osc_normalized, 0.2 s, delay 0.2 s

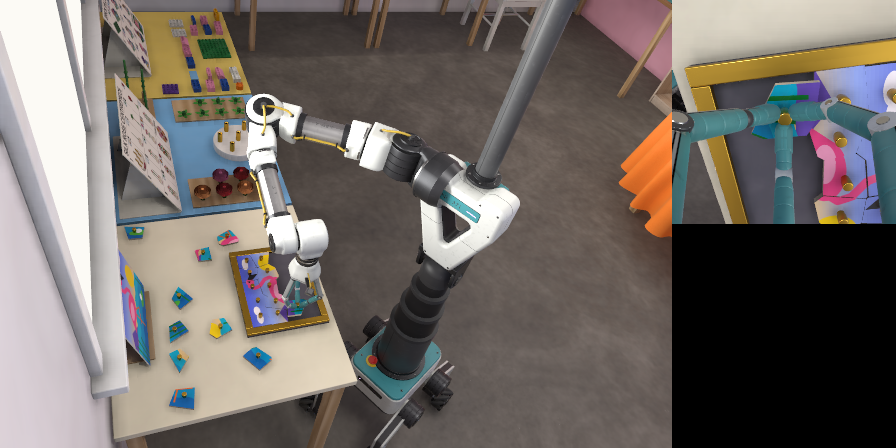R 354 -225 59, 0 0 -100, 39 -92 0, 7, tips 0 -10 199, 10 6 199, -8 4 199. Base. Camera 1061 312 1328, -58 -39 -72, -68 72 16

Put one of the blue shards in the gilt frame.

[-0.004, 0.000, -0.002, 0.000, 0.000, 0.000, 1.00, 0.000, 0.000, 0.000, 0.000, 0.000, 0.000, 0.000, 0.000, 0.000, 0.000, 0.000, 0.000]
